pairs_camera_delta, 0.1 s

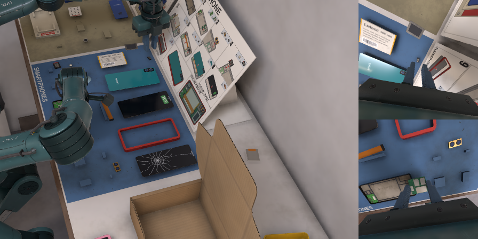R -276 40 1419, -7 67 74, 34 71 -61, 41. L -96 -241 1673, -8 66 74, 85 -34 39, 18. Base. Camera 1151, 8 -66 -75

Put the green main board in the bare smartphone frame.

R: position x=-15 y=-7 z=+13 rotation rx=+0.0 ry=-0.2 rz=-0.2 grip=-6 | L: position x=+0 y=+0 z=+0 rotation rx=+0.0 ry=+0.0 rz=+0.1 | base forward=+0 left=+0 turn_left=+0.0
